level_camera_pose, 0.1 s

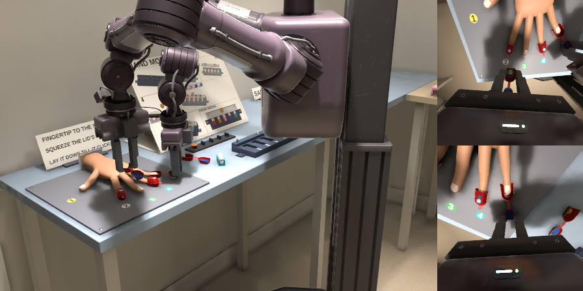R -122 463 1090, 0 100 0, 9 0 100, 20. L -219 388 947, 0 100 0, 81 0 59, 24. Base. Camera 493, -1 34 94, 100 3 0
R470616522500600500509500600020 L445597487500600500581500559024 B500500500

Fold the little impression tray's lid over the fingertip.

R468613523500600500509500600019 L445597487500600500581500559021
